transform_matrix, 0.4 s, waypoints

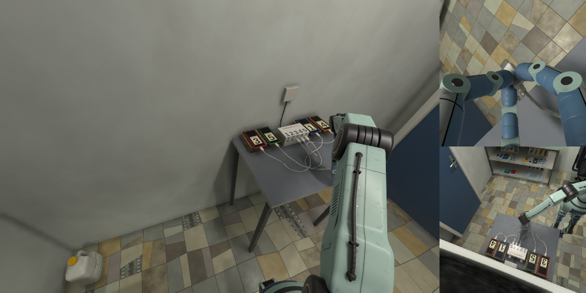R 297 -497 72, -59 -2 -80, 80 7 -59, 8, tips 0 -8 142, 14 3 146, -13 3 145. Base. Camera 50 184 713, 68 -23 -70, -32 -95 0
matrix: -0.068 0.801 -0.595 0.297 0.997 0.071 -0.019 -0.497 0.027 -0.594 -0.804 0.072; gripper: 0.008; thumb: 0.000 -0.008 0.142; index: 0.014 0.003 0.146; middle: -0.013 0.003 0.145
base: 0.000 0.000 0.000

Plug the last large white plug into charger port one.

matrix: 0.454 0.773 -0.443 0.306 0.891 -0.378 0.253 -0.469 0.028 -0.510 -0.860 0.077; gripper: 0.000; index: 0.002 0.001 0.141; middle: -0.002 0.001 0.141
